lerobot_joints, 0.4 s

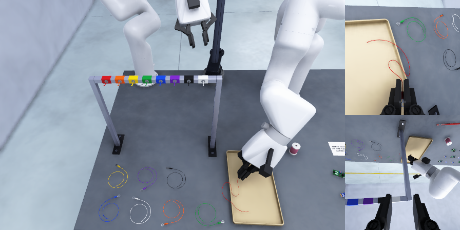R joints 66 -51 3 149 -32 51 -119, 258 -29 377, 61 33 -72, -40 91 9, 32. L joints 42 11 -23 139 104 19 -79, 517 178 75, 44 -43 -79, -12 -90 42, 3. Camera 938 98 796, -63 -22 -75, -26 96 -6
{"right_j1.pos": 65.8, "right_j2.pos": -50.5, "right_j3.pos": 3.2, "right_j4.pos": 148.5, "right_j5.pos": -31.7, "right_j6.pos": 50.5, "right_j7.pos": -119.4, "right_grip.pos": 36, "left_j1.pos": 41.8, "left_j2.pos": 10.8, "left_j3.pos": -23.3, "left_j4.pos": 138.9, "left_j5.pos": 103.8, "left_j6.pos": 19.5, "left_j7.pos": -79.3, "left_grip.pos": 3}

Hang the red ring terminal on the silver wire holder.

{"right_j1.pos": 65.8, "right_j2.pos": -50.5, "right_j3.pos": 3.2, "right_j4.pos": 148.5, "right_j5.pos": -31.7, "right_j6.pos": 50.6, "right_j7.pos": -119.4, "right_grip.pos": 36, "left_j1.pos": 38.0, "left_j2.pos": 6.6, "left_j3.pos": -25.1, "left_j4.pos": 138.5, "left_j5.pos": 79.6, "left_j6.pos": 33.0, "left_j7.pos": -48.8, "left_grip.pos": 0}
